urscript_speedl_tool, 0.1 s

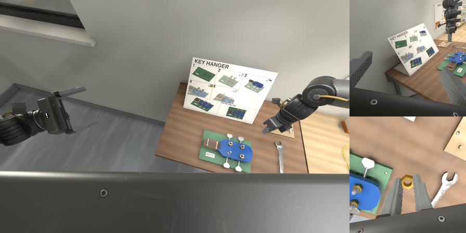R 455 630 282, 0 100 0, 94 0 34, 18. L -292 388 266, 89 7 46, 40 39 -83, 110. Base. Camera 744, 0 87 50, 100 0 0

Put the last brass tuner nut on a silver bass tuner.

speedl(in_tool([-0.002, -0.172, -0.002, 0.07, 0.01, -0.70]), a=5) # right
rq_move(255) # right
speedl(in_tool([0.000, 0.000, 0.000, 0.00, 0.00, 0.00]), a=5) # left
rq_move(0) # left
set_base([0.000, 0.000, 0.00])
